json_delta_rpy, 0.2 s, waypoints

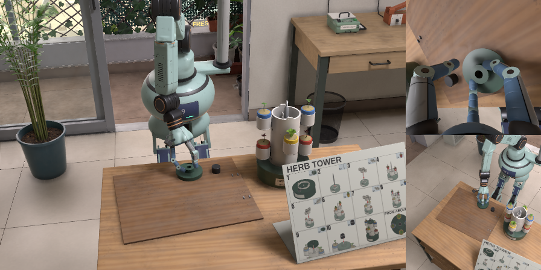R 460 -21 49, 45 25 -85, -75 -41 -52, 47, tips 0 -38 146, 26 14 149, -25 14 149. Base. Camera 2030 -200 1142, -85 12 -52, 16 99 -2

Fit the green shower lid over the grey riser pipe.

{"arm": {"position": {"x": 0.0, "y": 0.0, "z": 0.6}, "grip": 0.22, "thumb": {"thumb_x": 0.0, "thumb_y": -0.4, "thumb_z": -0.1}, "index": {"index_x": -5.9, "index_y": -1.6, "index_z": -1.2}, "middle": {"middle_x": 4.7, "middle_y": -2.8, "middle_z": -1.1}}, "base": {"forward": 0.0, "left": -0.2, "turn_left": 0.0}}
